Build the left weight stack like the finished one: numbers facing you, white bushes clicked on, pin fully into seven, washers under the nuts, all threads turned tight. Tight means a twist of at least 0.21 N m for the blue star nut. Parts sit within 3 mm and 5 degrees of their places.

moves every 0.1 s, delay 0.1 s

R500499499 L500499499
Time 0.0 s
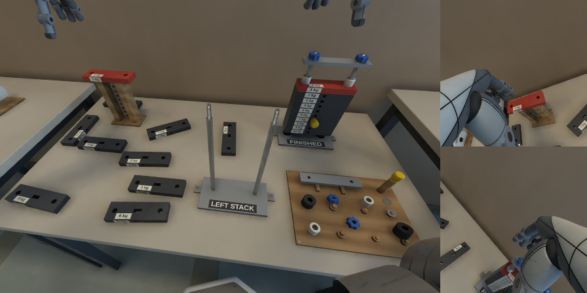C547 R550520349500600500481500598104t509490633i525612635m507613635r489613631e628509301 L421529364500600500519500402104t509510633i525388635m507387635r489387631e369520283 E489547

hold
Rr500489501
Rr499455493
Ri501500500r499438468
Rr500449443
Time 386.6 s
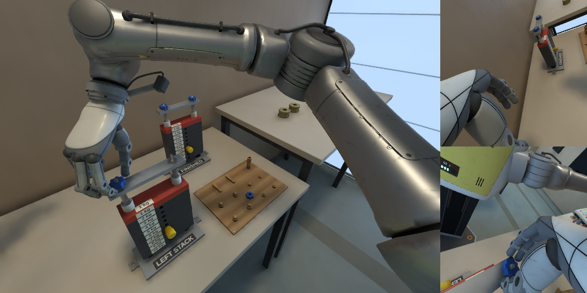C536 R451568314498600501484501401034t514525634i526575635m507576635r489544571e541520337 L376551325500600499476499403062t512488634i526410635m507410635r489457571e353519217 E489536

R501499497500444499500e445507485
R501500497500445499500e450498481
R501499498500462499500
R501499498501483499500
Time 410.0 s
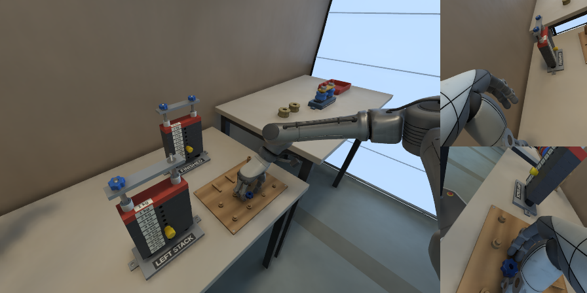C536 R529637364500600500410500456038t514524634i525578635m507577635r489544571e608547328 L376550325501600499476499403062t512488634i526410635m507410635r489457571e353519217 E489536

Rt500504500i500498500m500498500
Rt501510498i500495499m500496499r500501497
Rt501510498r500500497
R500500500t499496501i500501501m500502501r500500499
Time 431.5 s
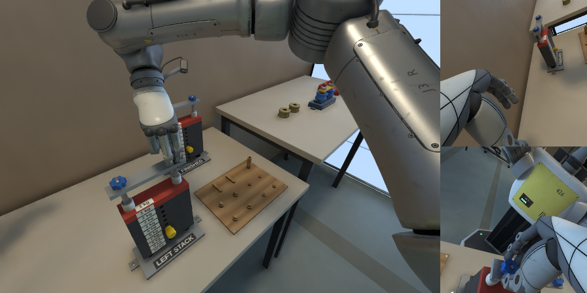C536 R474567333501600501517501401020t515529634i527565636m506566635r489544564e546503330 L376550325501600499476500403062t512488634i526410635m507410635r489457571e353519217 E489536

R502500500500552501500t501521494e555533519
R502499500500552501500t501521494m500492497r500501498e556529512
R502499500500552502500t501520494i497487495
R502499500500552502500t501521494r500501499
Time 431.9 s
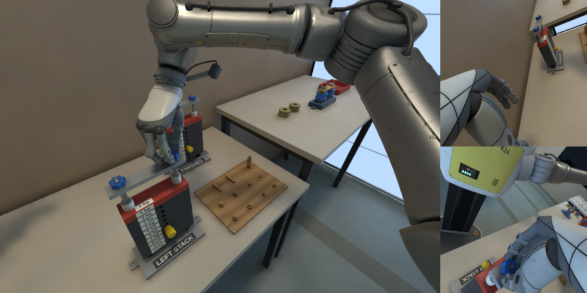C536 R474567333501600501454501411019t515530634i527565636m507566635r489545561e562512335 L376550325501600499476500403062t512488634i526410635m507410635r489457571e353519217 E489536

R503499499500552501500t501520494r500501499e538469478
R502500499500552501500t501520494e526452468
R502500499501552501500t501520494e511437456
R502500499501549501500t501520494e492429446
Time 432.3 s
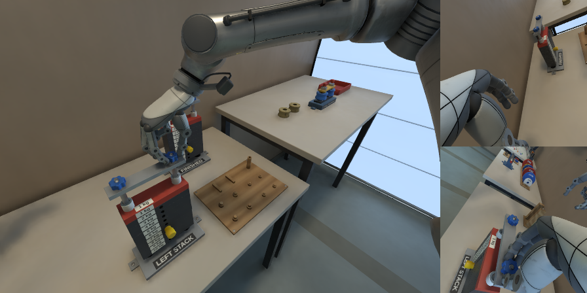C536 R473567333501600500406501466019t515530634i527565636m507566635r489546560e577500326 L376550325501600499476499403062t512488634i526410635m507410635r489457571e353519217 E489536

R502500498501544500500t501520494
R501501497501542500500t501521494e434420416
R502501497501542500500t501521494
R503499497501541500500t501522494
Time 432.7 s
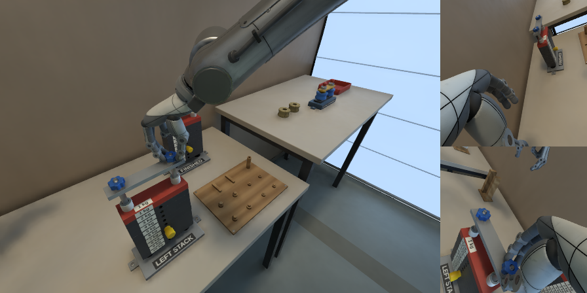C536 R472567333500600498407501536019t515529634i526564635m507565635r489546560e555463289 L376550325500600499476499403062t512488634i526410635m507410635r489457571e352519217 E489536

R504499498502528499500t501521494m500493497
R504499498502513499500t501521494m500492497
Rt501521494
R503500498t501521494
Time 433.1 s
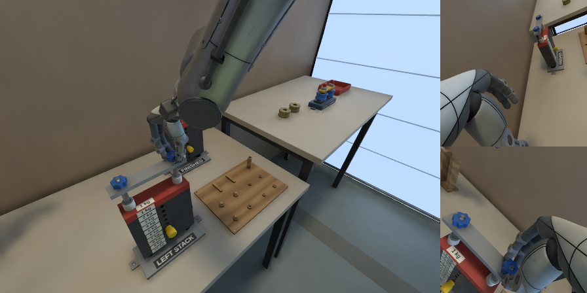C536 R474567334500600500419500559020t515530634i527565636m507566635r489546560e538457272 L377550326501600499476499403062t512488634i526410635m507410635r489457571e354519218 E489536

Rt501516495i497489496m500493497
R502500497501498499500t500506499i499495499m500497499
R502500498500497500500t500499500i500499500m499500500
R502500498500492500500i500501500m500501500
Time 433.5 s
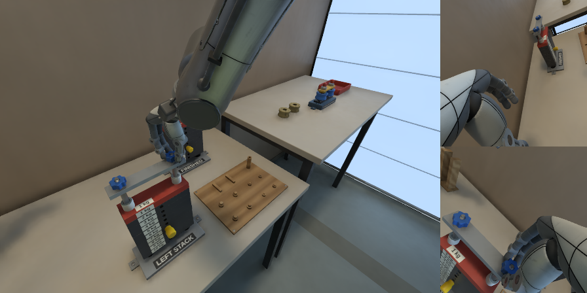C536 R474567334500600500418500558021t515529634i527566636m507567636r489546560e536457271 L376550325501600499476500403062t512488634i526410635m507410635r489457571e353519217 E489536

R502500497500485499500t500499500
R502501497500475499500m500501500
R501501498499467500500t500497499i500502499m500502499e588545590
R503500500499463501500t499495500i500507500m500506499r500499503
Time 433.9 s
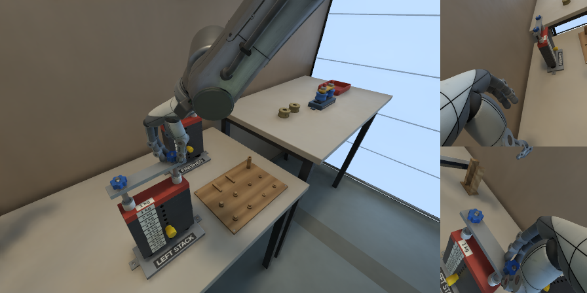C536 R473568333502600500404502528025t515527634i527567636m507570636r489546560e561466295 L376550326501600500476500403062t512488634i526410635m507410635r489457571e353519218 E489536

R504498501500460501500t499495500i499509500m500507499r500498506e568584587
R503497502500459501500t500498500m500505500r500497507e539581568
R501497499499455501500m500501500r500499506e512571553
R500498497498450501500t500502500r500500505
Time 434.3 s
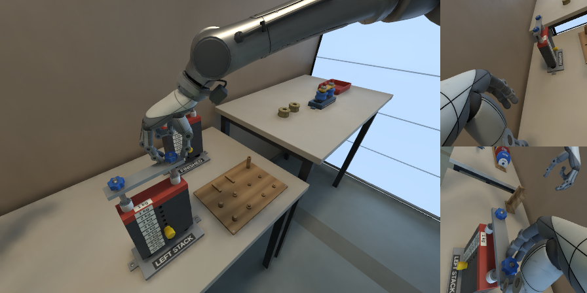C536 R473567334501600502405501470036t514523634i526576636m507576635r489543568e579496323 L376550325500600499476499403062t512488634i526410635m507410635r489457571e352519217 E489536

R501499497498448500500t500502500e476553537
R501500498499447500500r500500502
R501500498499447500500e455532521
R501500497499447500500
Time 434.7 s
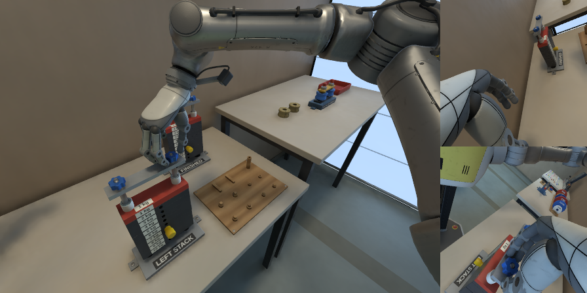C536 R474567334500600501442501418035t514525634i526576636m507576635r489544571e572511333 L376550325500600499476499403062t512488634i526410635m507410635r489457571e353519217 E489536

R500499497499447499500e447519510
R500499497500447499500e447513505
R500500498500447499500e449505499
R501500498500447499500e454503496
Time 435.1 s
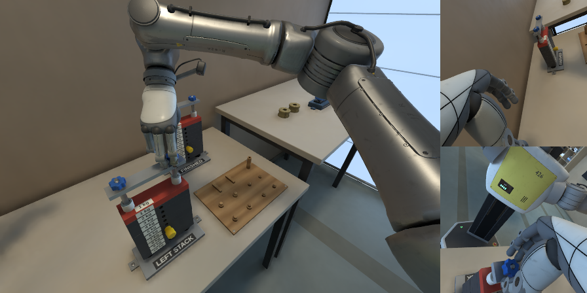C536 R474567334498600500523501403034t514525634i526576636m507576635r489544571e549520338 L376550325501600499476499403062t512488634i526410635m507410635r489457571e353519217 E489536

R501500498501447499500e458490490
R500499497501447499500e462467480
R500498497501447499500e467456474
R501498497501448499500e476461475
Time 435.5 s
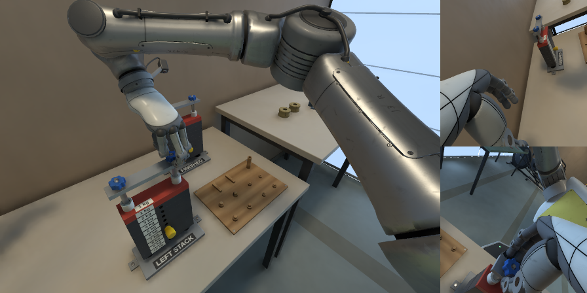C536 R474567334499600500583501444034t514525634i526576636m507576635r489544571e535509331 L376550325501600499476499403062t512488634i526410635m507410635r489457571e353519217 E489536

R501499498501462499500e485479484
R501499499500482499500
hold
hold
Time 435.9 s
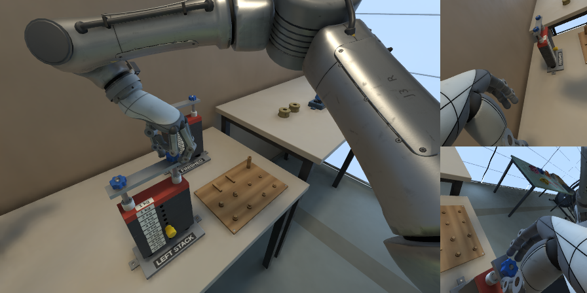C536 R474567334500600499597500475034t514525634i526576636m507576635r489544571e533503328 L377550325501600499476499403062t512488634i526410635m507410635r489457571e353519218 E489536

R501499498501501500500i500498499
Rt501504500i500494499m500497500
R501499498500502500500i500495500m500496500
Rt501504500i500496500m500496500
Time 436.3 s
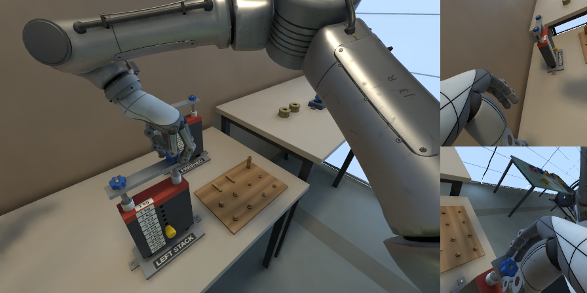C536 R474567334500600500597500474030t515527634i526572635m507574635r489544571e532503327 L376550325501600499476500403062t512488634i526410635m507410635r489457571e353519217 E489536

R502500500500501500500t500501500i500496500m500496500
R502500499500501500500t500499500i500495500m500496500
R502499499500502500500m500496500
R501499499500503500500i500501500m500496500
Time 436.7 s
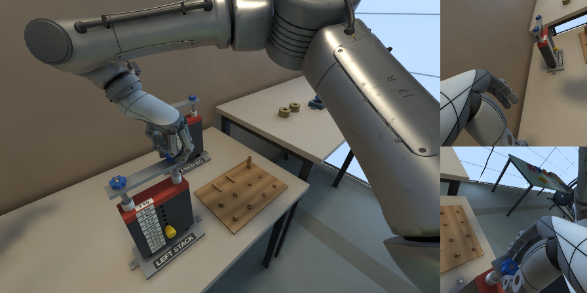C536 R474567334500600499596500472024t515527634i526567636m507568635r489544571e532503327 L376550325501600499476499403062t512488634i526410635m507410635r489457571e353519217 E489536

R501499499500507500500i500501500m500496500
R501500499500514500500t500504499i500497499m500499499e498498499
R501500499501529500500t501510498i499494499m500497498r500500498
R501499499501543500500t501510498r500500497e506497500
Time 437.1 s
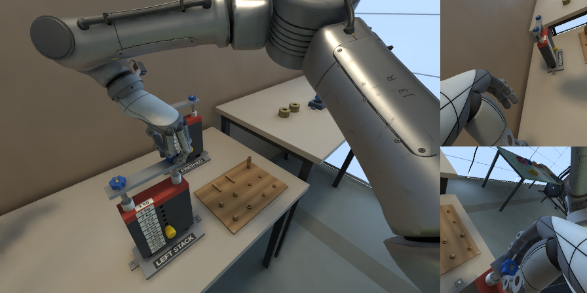C536 R474567334500600500591500458023t515528634i526567635m507567635r489544571e532503327 L376550325501600499476500403062t512488634i526410635m507410635r489457571e353520217 E489536

R502499499500551501500t501510498i499494498m500495498r500500497
R502499499500552501500t501512497i499493498m499494498r500500497e520495502
R502499499499552501500t501514497i499492498m499493498r500500497e530503508
R501499499500552501500t501516496i498492498r500500497e543518517
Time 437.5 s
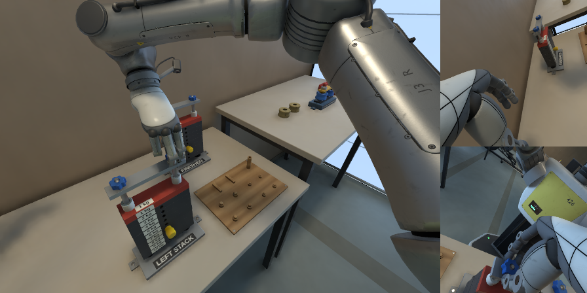C536 R474567333500600501532501405021t515529634i526566635m506566635r489544566e541501328 L376550325501600499476500403062t512488634i526410635m507410635r489457571e353519217 E489536

R502499500500552501500t501518495i498491497m500492497r500501497e553530522
R502499500500552501500t501519495r500501497e556533519
R502499499500552501500t501518494i498490496r500501497e556530512
R502499499500552501500t501518494r500501497
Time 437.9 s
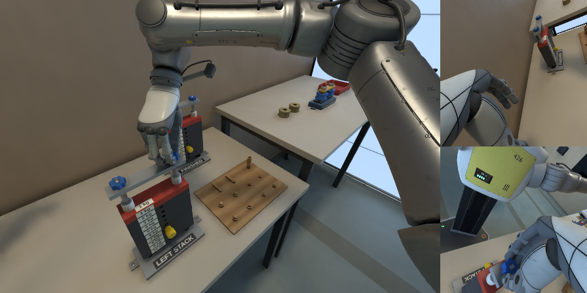C536 R474567333501600501467501405020t515530634i526566635m507567635r489545563e558509334 L376550325501600499476500403062t512488634i526410635m507410635r489457571e353519217 E489536

R502499499500552502500t501518495
R502499499501552502500t501518495r500501499e538468477
R502499499501552501500t501518495
R502499499501551501500t500517495e512443460
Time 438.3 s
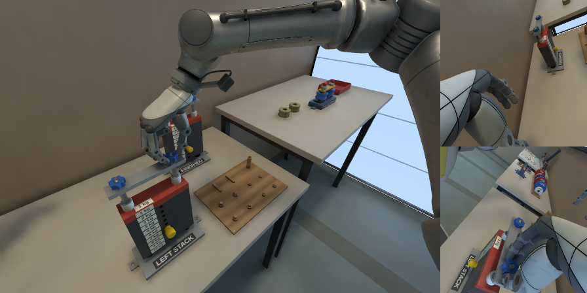C536 R473567333501600500412501453020t515530634i526566635m507567635r489546560e576505330 L376550325501600499476500403062t512488634i526410635m507410635r489457571e353519217 E489536

R502499499501544501500t500517495e496438455
R502499498501537501500t500518495
R501500497501533500500t500518495e454431437
R501501497501533500500t500518495
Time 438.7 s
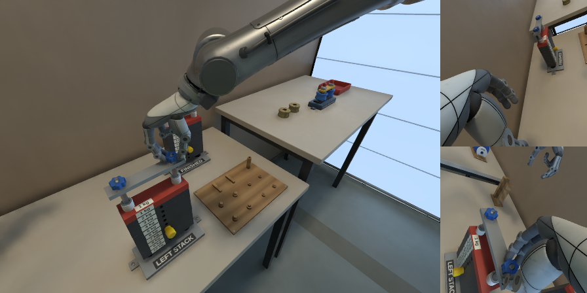C536 R473568333501600499402501518020t515530634i526566635m507566635r489546560e570474306 L376550325501600499476499403062t512488634i526410635m507410635r489457571e352519217 E489536

R502500497501536500500t500518495e394437396
R503499498501535499500t500519495
R503499499503523499500t500518495
R503499499t500518495
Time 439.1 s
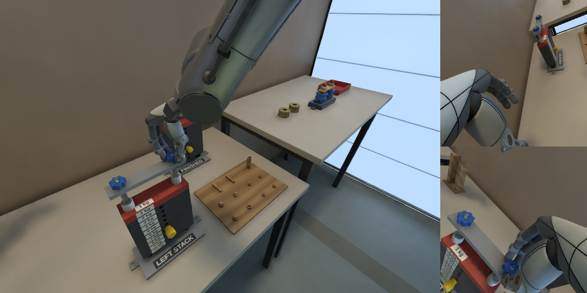C536 R474567334500600499418501557020t515530634i525566635m507567635r489546560e542458277 L376551325501600499476500403062t512488634i526410635m507410635r489457571e353519218 E489536

Rt500518494i499491497
Rt500518494
Rt499510497i499494498m500495498
R502499498500498499500t500503500i499498500m500498500
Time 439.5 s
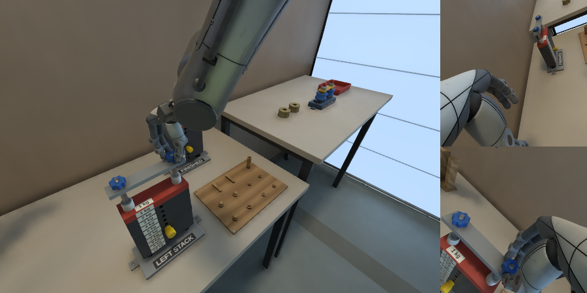C536 R473567334500600500420500559020t515530633i526566635m507567635r489546560e535457270 L376550326501600499476499403062t512488634i526410635m507410635r489457571e353519218 E489536

R502499498500496500500t500499500i499500500m499500500
R502499498500491500500i499500500m500500499
R502500498500484500500t500499500i500500499m500501500
R501501498499475500500t500499500i500501499
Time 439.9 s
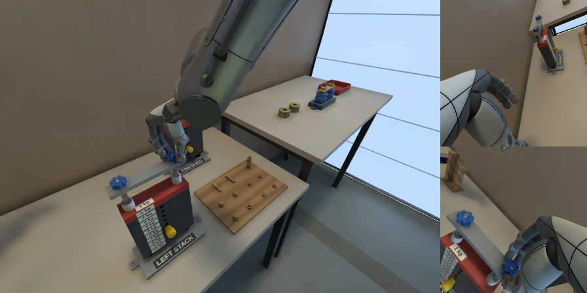C536 R474567334501600500414500552024t515529634i526568636m506569635r489546560e539457274 L376550326501600499476500403062t512488634i526410635m507410635r489457571e353519218 E489536

R501501498499468500500t499497500i500503500m500503500
R503499501500464501500t499496500i500507500m500507499r500499504e589572597
R504497503500461501500m500508499r500499506
R503497500500459501500t500499500i500504500m500504500r500499506e538581567
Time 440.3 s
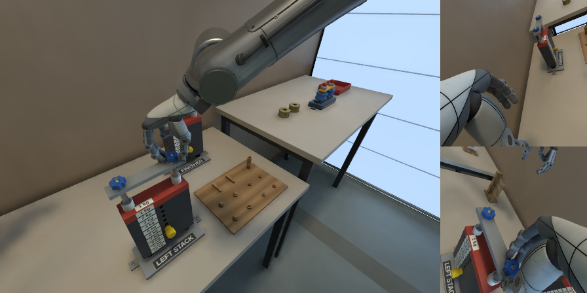C536 R473568334501600501400501508032t514525634i526573635m506574635r489545563e570474305 L376550326500600499476499403062t512488634i526410635m507410635r489457571e352519217 E489536

R501498498499455501500t500501500r500499506e511571552
R500499496499450500500r500498505
R500499497498447500500m500499500r500499503e474554537
R501500498498446500500
